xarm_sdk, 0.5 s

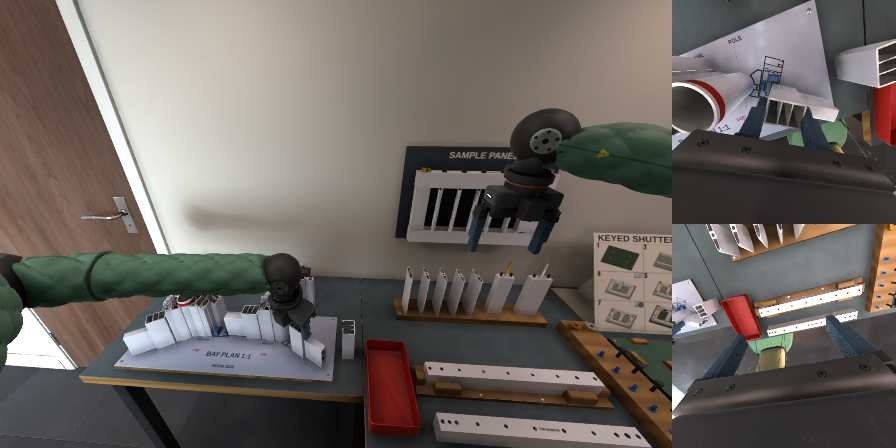R 595 -302 373, 0 0 -100, 0 -100 0, 110. L 589 136 99, 13 -8 -99, -53 -85 0, 45. Base. Camera 153 6 641, 89 6 -46, 7 -100 0
right.set_servo_cartesian([595.1, -301.5, 373.4, 180.0, 0.1, 0.0])
right.set_gripper_position(850)
left.set_servo_cartesian([589.4, 136.3, 99.0, -180.0, -9.1, -31.8])
left.set_gripper_position(344)
base.move(0.0, 0.0, 0.0)

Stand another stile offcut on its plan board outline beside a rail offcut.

right.set_servo_cartesian([595.2, -301.5, 373.3, 180.0, 0.2, 0.0])
left.set_servo_cartesian([589.5, 136.4, 98.8, -180.0, -8.9, -31.8])
left.set_gripper_position(460)
base.move(0.1, 0.0, 0.0)
